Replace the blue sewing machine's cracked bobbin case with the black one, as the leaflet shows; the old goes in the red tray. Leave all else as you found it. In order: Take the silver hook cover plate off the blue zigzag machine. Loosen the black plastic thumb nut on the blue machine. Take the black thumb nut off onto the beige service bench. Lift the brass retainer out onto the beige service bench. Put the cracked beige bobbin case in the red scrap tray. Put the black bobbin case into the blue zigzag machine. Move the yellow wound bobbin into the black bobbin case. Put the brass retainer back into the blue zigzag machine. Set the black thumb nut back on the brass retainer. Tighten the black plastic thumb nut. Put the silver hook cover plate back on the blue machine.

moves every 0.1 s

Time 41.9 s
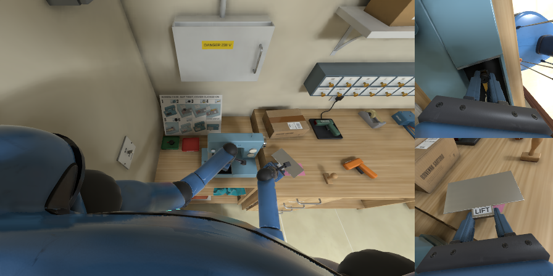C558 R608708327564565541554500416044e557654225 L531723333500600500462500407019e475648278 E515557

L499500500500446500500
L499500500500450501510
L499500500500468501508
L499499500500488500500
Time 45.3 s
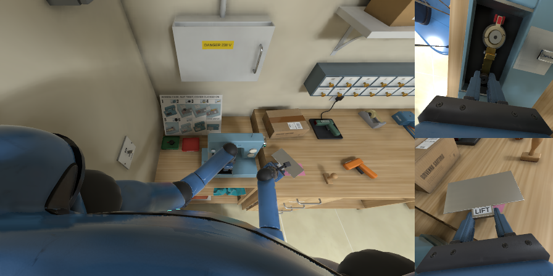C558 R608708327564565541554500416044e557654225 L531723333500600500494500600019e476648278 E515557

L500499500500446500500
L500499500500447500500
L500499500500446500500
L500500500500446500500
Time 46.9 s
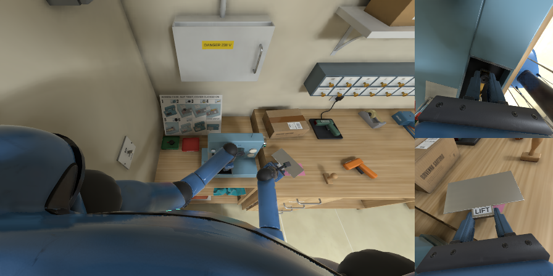C558 R608708327564565541554500416044e557654225 L531723333500600500519500402019e476648278 E515557

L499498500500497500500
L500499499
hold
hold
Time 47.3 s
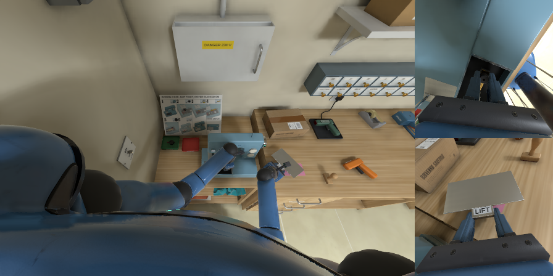C558 R608708327564565541554500416044e557654225 L531722333500600500522500402019e475648277 E515557

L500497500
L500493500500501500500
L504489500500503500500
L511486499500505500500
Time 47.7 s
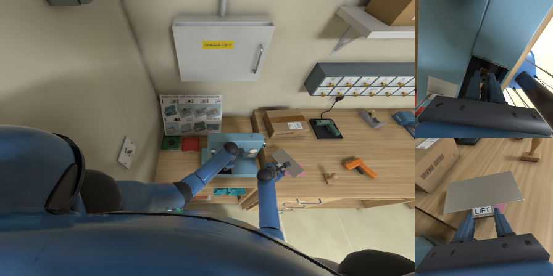C558 R608708327564565541554500416044e557654225 L531720333500600500520500402019e476648277 E515557

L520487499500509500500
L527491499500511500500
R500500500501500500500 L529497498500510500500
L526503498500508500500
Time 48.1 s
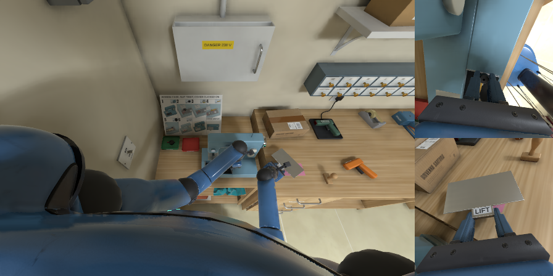C558 R608708327564565541554500416044e557654225 L541716333500600500507500400020e483645281 E515557

L518506499500505500500
L510506500
L504505500
L501503500500500499515
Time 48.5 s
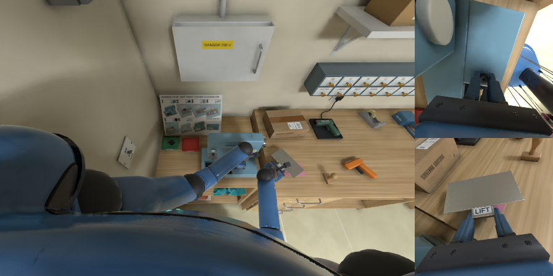C558 R608708327564565541554500416044e557654225 L547719333499600500501500400019e487642283 E515557

L499502500
L499502500
hold
hold
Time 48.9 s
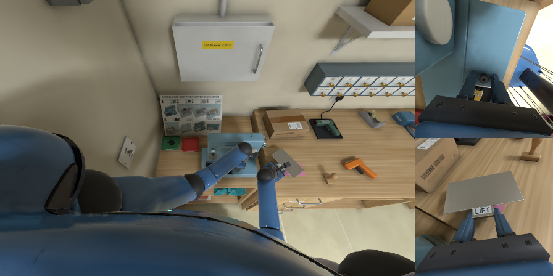C558 R608708327564565541554500416044e557654225 L547720333500600500501500400034e487642283 E515557

hold
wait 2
L500496499
L499491499
L497488497500500498500
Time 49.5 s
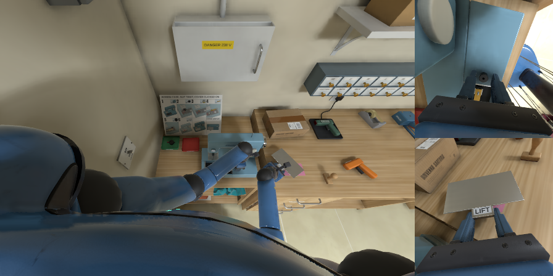C558 R608708327564565541554500416044e557654225 L547718332500600500501500400034e487643282 E515557

L494486495500500494500
L489488491500500490500
L485490489500500487500
L480493488500500485500
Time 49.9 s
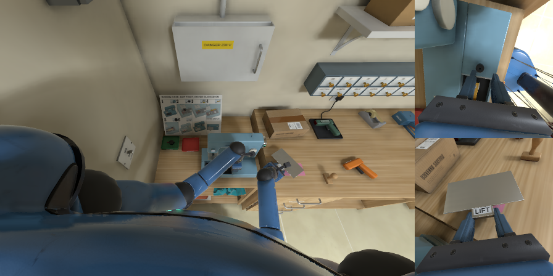C558 R608708327564565541554500416044e557654225 L543712329514599500501500400034e476649275 E515557

L477495489500500484500
L476498492500500483500
L475501497500500483500
L475504502500500483500
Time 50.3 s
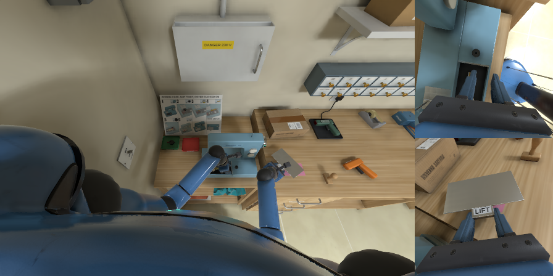C558 R608708327564564541554500416044e557654225 L533711326539592500501500400034e460653263 E515557

L476505505500500483500
L479505507500500483500
L483505509500500483500
L488504510500500484500
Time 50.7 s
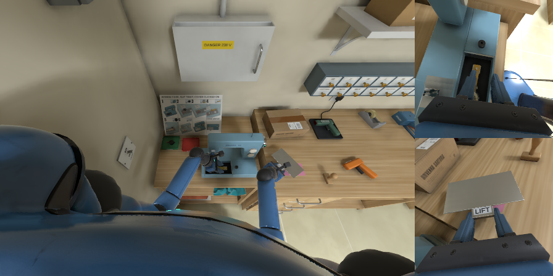C558 R608708327564565541554500416044e557654225 L524713328559581500500500400034e454654257 E515557

L492503510500500486500
L496502509501499490500
L498501506501499494500
L499500502500500497500
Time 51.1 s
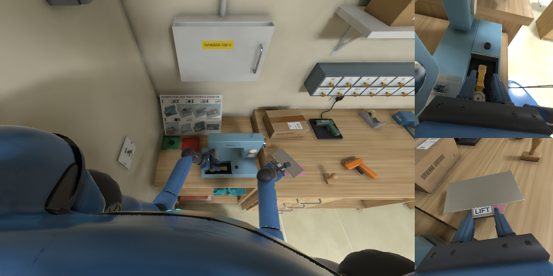C558 R608708327564565541554500416044e557654225 L521714333574568501501500400034e454654258 E515557

L499500500
hold
hold
hold
L500502500
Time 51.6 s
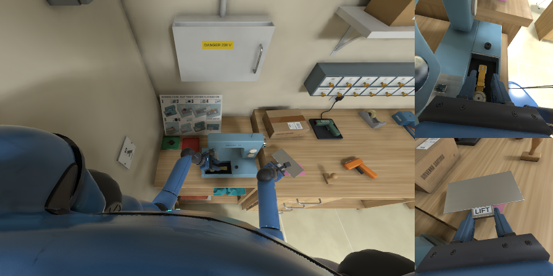C558 R608708327564565541554500416044e557654225 L521714333574567501501500400034e455654259 E515557

L500505501
L500508501
L499510501
L499510501
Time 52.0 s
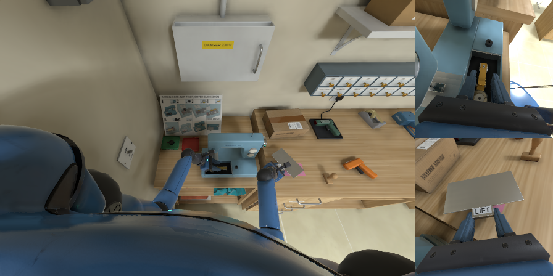C558 R608708327564565541554500416044e557654225 L521718333574567501501500400034e455654260 E515557

L500509501
L500506501
L500503500500500500466
L499502499
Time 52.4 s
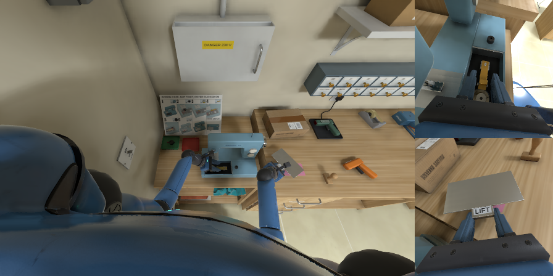C558 R608708327564565541554500416044e557654225 L521721333574567501501500400034e455654261 E515557

L499501500
hold
L500500500
hold
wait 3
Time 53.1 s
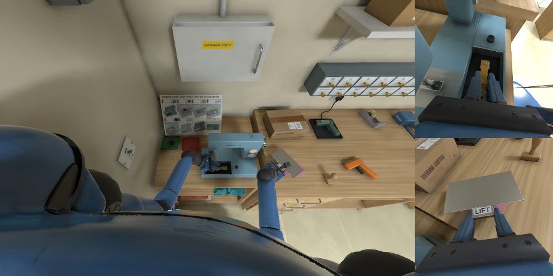C558 R608708327564565541554500416044e557654225 L520721334574567501501500400017e455654261 E515557

L500497499
L500493499
L501488499
L503484497
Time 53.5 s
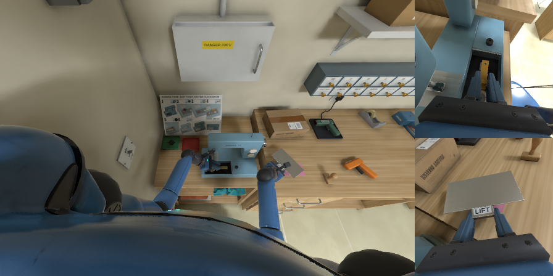C558 R608708327564565541554500416044e557654225 L521717333574567501501500400017e455654260 E515557

L510482494
L518483491
L528488491
L537492492
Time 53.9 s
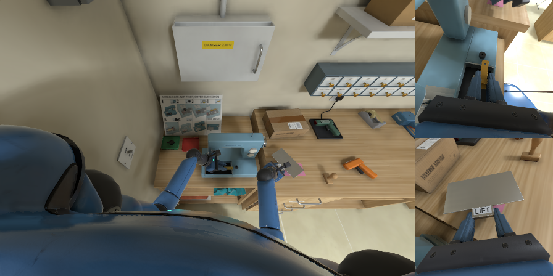C558 R608708327564564541554500416044e557654225 L531711330574567501501500400017e455654258 E515557

L543495494
L545499494
L543501496
L538503497
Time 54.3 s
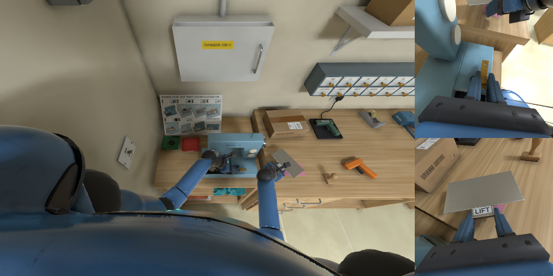C558 R608708327564565541554500416044e557654225 L550711327574567501501500400017e459653263 E515557

L530505499
L523507500
L514507500
L507507500
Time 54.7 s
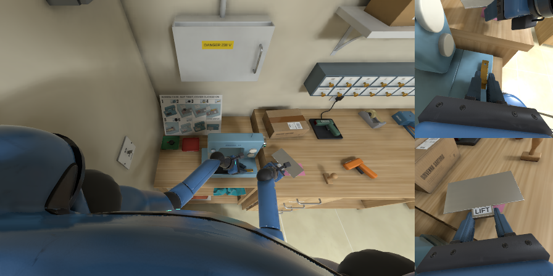C558 R608708327564565541554500416044e557654225 L559714327574567501501500400017e465652268 E515557

L503505500
L501503499500500500517
L500502500
L500501500
